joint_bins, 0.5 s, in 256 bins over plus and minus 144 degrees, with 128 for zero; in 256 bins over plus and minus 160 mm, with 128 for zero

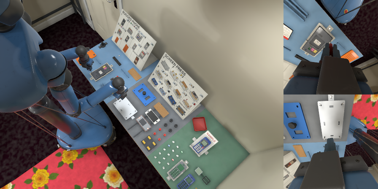R joints 12 -12 126 0 -112 70, 367 -270 138, 0 0 -100, -99 -15 0, 0. L joints -28 -18 123 -1 -103 -118, 319 105 96, 0 0 -100, -56 83 0, 13. Torso joints 792. Base. Camera 151 -775 1407, 25 31 -92, 79 -62 0

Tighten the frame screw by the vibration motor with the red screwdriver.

128 128 128 128 128 128 1 128 128 128 128 128 116 1 128 128 128 128
